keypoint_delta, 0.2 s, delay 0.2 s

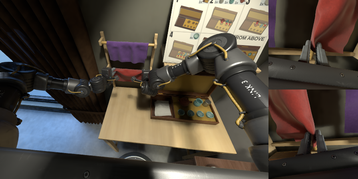R 65 479 537, -8 29 95, 3 -96 29, 15. L -148 481 558, 26 29 92, -3 95 -30, 15. Base. Head 5 52. Camera 758, 0 78 62, 100 0 0

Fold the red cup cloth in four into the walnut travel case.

R500500498500494502499505498 L500500498500492501500506497 B500500500 E500500
